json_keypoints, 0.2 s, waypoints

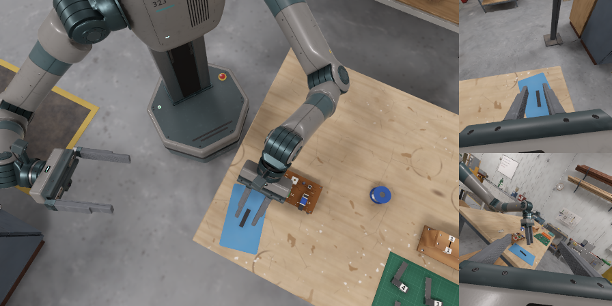R 476 -347 263, 55 83 -7, 77 -48 41, 128. L 687 -103 107, 38 -53 -76, -82 -58 -1, 40. Camera 698 -160 949, -22 11 -97, 47 88 0
{"right": {"points": [409.0, -446.5, 271.2, 418.4, -311.3, 232.5, 532.8, -382.8, 293.2]}, "left": {"points": [641.4, -39.2, 198.2, 662.6, -120.2, 107.1, 711.5, -85.5, 107.4]}}

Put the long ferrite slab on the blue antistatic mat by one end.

{"right": {"points": [409.4, -446.8, 270.9, 418.8, -311.6, 232.1, 533.2, -383.1, 292.8]}, "left": {"points": [640.5, -38.1, 203.3, 661.4, -119.0, 112.0, 710.4, -84.3, 112.2]}}
